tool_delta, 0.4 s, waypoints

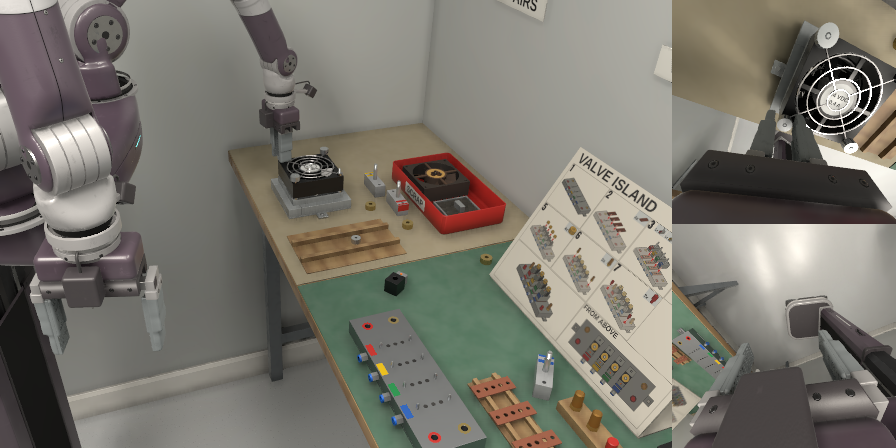R -237 500 532, 0 100 0, -100 0 -7, 94. L -111 700 1366, 0 100 0, 53 0 -85, 26. Base. Camera 799, 1 55 84, 100 -2 0

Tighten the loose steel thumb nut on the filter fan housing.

R500500500 L500500500500500573474 B500500500
